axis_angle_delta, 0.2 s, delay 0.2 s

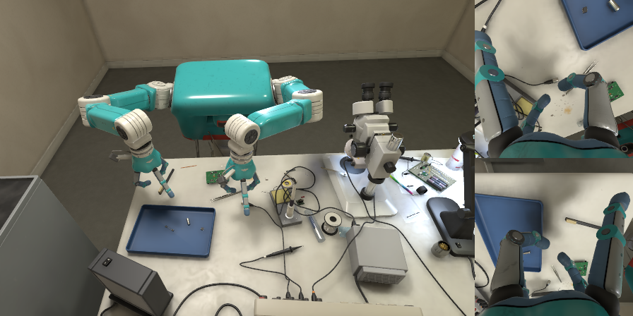R 567 -204 108, 0 1 -100, -71 71 0, 21, tips 0 -17 111, 93 0 112, 0 17 111, -92 0 112. L 610 58 95, 13 -5 -99, 17 -98 8, 21, tips 0 17 111, 97 0 108, 0 -17 111, -96 0 108. Camera 1135 58 760, -71 -1 -71, 2 100 -3

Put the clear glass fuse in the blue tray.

right position: -3.0 0.3 0.0; rotation: 0.26 0.72 0.65 0.1; gripper: 2.1; thumb: 0.0 0.0 0.0; index: 0.3 0.0 -0.2; middle: 0.0 0.0 0.0; ring: -0.4 0.0 -0.4
left position: 0.0 0.0 0.0; gripper: 2.1; thumb: 0.0 0.0 0.0; index: 0.0 0.0 0.0; middle: 0.0 0.0 0.0; ring: 0.0 0.0 0.0
